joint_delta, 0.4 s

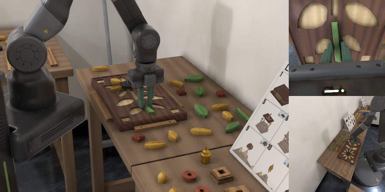R joints 45 39 113 0 28 -99, 269 -300 44, 0 0 -100, 81 -58 0, 20. Torso joints 424. Camera -822 -928 679, 78 45 -44, 50 -86 0

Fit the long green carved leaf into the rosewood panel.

R511462448500591499500
